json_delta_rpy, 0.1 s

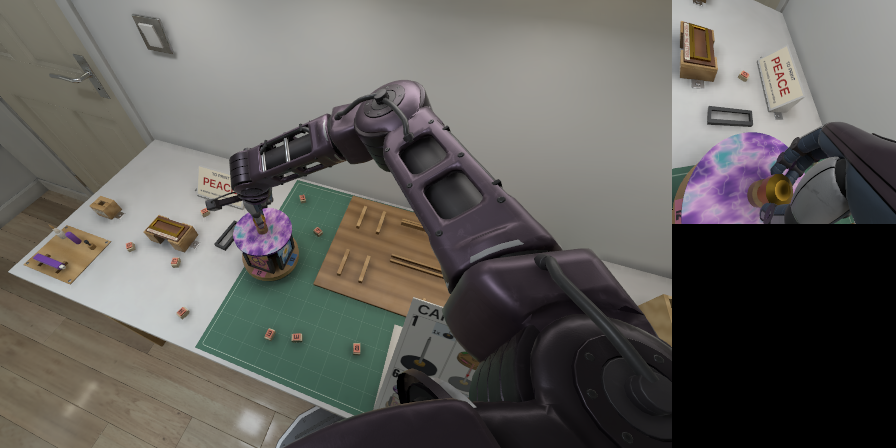R 573 -57 990, -22 1 -98, 97 -7 -22, 22, tips 12 21 104, 20 56 105, 5 56 105, -8 34 49, -18 34 45. Base. Head -26 54. Camera 118 -34 1547, 53 -26 -81, -44 -90 0

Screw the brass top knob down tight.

{"arm": {"position": {"x": 0.1, "y": -0.6, "z": 0.1}, "rotation": {"roll": 0.0, "pitch": -0.1, "yaw": -10.6}, "grip": 0.09, "ring": {"ring_x": 0.0, "ring_y": 0.5, "ring_z": -1.4}}}
